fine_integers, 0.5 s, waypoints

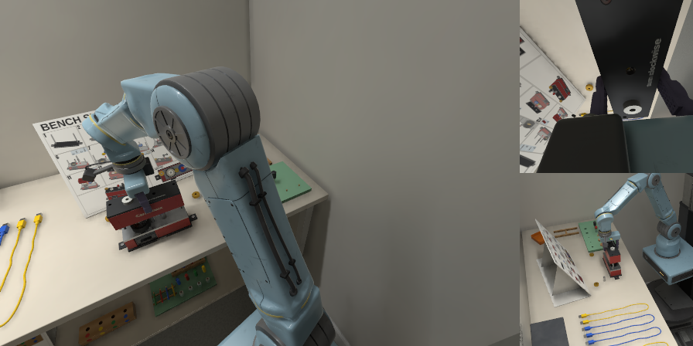R 526 97 135, 1 0 -100, -98 18 -1, 57. Base. Camera 6 130 550, 59 -50 -64, -64 -76 0
52628,9669,13457,-20051,24156,-86,5732,0,0,0

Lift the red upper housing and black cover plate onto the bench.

55653,8381,18598,-20146,24027,-40,4774,-4,24,0
